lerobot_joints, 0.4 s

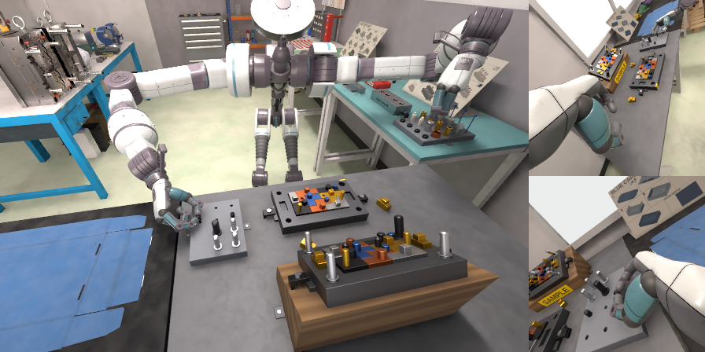R joints -54 110 77 103 116 -11 44, 828 -258 42, 16 88 -44, 98 -20 -4, 0, tips 24 44 133, 27 72 135, 8 51 83. L joints 149 87 -83 112 107 -80 -5, 600 444 247, 0 0 -100, -82 57 0, 10, tips 24 -37 133, 26 -80 136, 8 -54 93. Torso joints 278. Base. Camera 1270 -65 573, -77 -1 -64, 0 100 -1
{"right_j1.pos": -53.9, "right_j2.pos": 110.4, "right_j3.pos": 76.9, "right_j4.pos": 102.8, "right_j5.pos": 116.2, "right_j6.pos": -11.1, "right_j7.pos": 44.4, "right_grip.pos": 0, "right_thumb_x.pos": 23.9, "right_thumb_y.pos": 43.6, "right_thumb_z.pos": 132.9, "right_index_x.pos": 26.9, "right_index_y.pos": 71.7, "right_index_z.pos": 135.4, "right_middle_x.pos": 7.7, "right_middle_y.pos": 50.9, "right_middle_z.pos": 83.0, "left_j1.pos": 148.6, "left_j2.pos": 86.5, "left_j3.pos": -82.7, "left_j4.pos": 112.4, "left_j5.pos": 106.6, "left_j6.pos": -79.7, "left_j7.pos": -5.1, "left_grip.pos": 8, "left_thumb_x.pos": 24.0, "left_thumb_y.pos": -36.7, "left_thumb_z.pos": 133.4, "left_index_x.pos": 26.4, "left_index_y.pos": -79.9, "left_index_z.pos": 135.7, "left_middle_x.pos": 8.4, "left_middle_y.pos": -53.9, "left_middle_z.pos": 93.0, "t1.pos": 278.2, "forward.pos": 0.0, "left.pos": 0.0, "turn_left.pos": 0.0}

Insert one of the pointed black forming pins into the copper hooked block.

{"right_j1.pos": -52.3, "right_j2.pos": 110.7, "right_j3.pos": 74.1, "right_j4.pos": 102.7, "right_j5.pos": 121.1, "right_j6.pos": -9.4, "right_j7.pos": 40.1, "right_grip.pos": 0, "right_thumb_x.pos": 24.4, "right_thumb_y.pos": 45.7, "right_thumb_z.pos": 131.9, "right_index_x.pos": 27.0, "right_index_y.pos": 70.1, "right_index_z.pos": 134.7, "right_middle_x.pos": 7.7, "right_middle_y.pos": 50.9, "right_middle_z.pos": 83.2, "left_j1.pos": 148.5, "left_j2.pos": 86.5, "left_j3.pos": -82.9, "left_j4.pos": 112.5, "left_j5.pos": 106.6, "left_j6.pos": -79.5, "left_j7.pos": -5.1, "left_grip.pos": 8, "left_thumb_x.pos": 24.1, "left_thumb_y.pos": -36.8, "left_thumb_z.pos": 133.4, "left_index_x.pos": 26.4, "left_index_y.pos": -79.9, "left_index_z.pos": 135.6, "left_middle_x.pos": 8.4, "left_middle_y.pos": -54.0, "left_middle_z.pos": 92.4, "t1.pos": 279.6, "forward.pos": 0.0, "left.pos": 0.0, "turn_left.pos": 0.0}
